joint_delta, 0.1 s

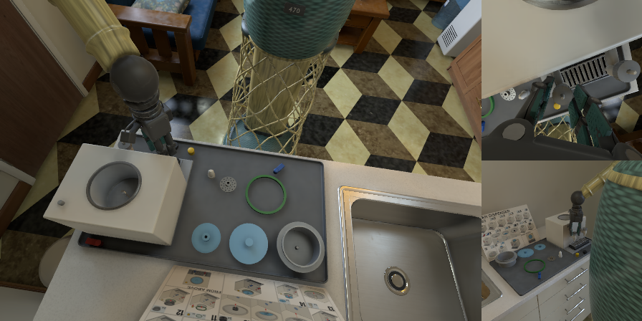R joints 128 45 32 120 97 50 92, 646 -264 145, 7 1 -100, -52 -85 -5, 38. Torso joints 811. Base. Camera 919 -3 708, -46 -6 -88, -24 97 6

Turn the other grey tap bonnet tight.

R493506510499494510246501 B500500500
